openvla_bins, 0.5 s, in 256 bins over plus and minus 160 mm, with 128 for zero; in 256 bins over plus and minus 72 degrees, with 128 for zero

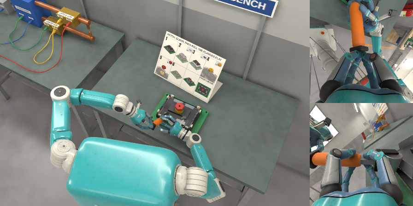R 37 93 1647, -82 -54 18, -4 38 92, 27, tips 0 -26 122, 14 0 121, 0 14 121, -28 0 122. L -22 119 1529, 67 54 51, 61 -79 4, 0, tips 0 4 124, 5 0 123, 0 -5 122, -6 0 124. Base. Camera 1522, -4 -57 -82

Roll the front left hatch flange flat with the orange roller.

132 104 130 86 108 151 24 128 128 128 128 128 128 128 128 128 128 128 128 154 57 130 128 128 128 0 128 128 128 128 128 128 128 128 128 128 128 128 128 128 128
